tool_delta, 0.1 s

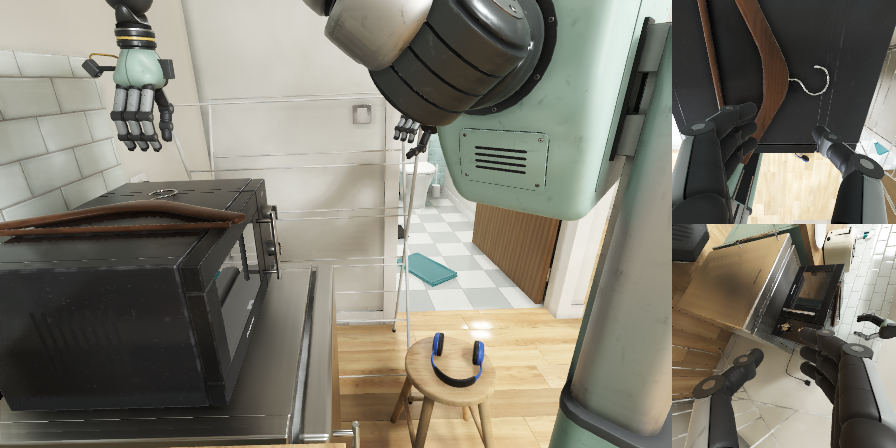R 187 162 952, -65 55 -52, -36 -83 -43, 42, tips 0 -33 145, 23 26 147, 0 26 147, -23 26 147. L -339 82 663, -5 100 3, 5 -2 100, 64, tips 0 43 145, 23 -39 147, 0 -39 147, -23 -39 147. Camera 1338, -1 38 93, 100 4 0

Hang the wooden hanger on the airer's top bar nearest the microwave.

R489512550490501500487t500512496i500493498m500492498r500492498 L541483525503497487501t500499500i500499500m500499500r500499500
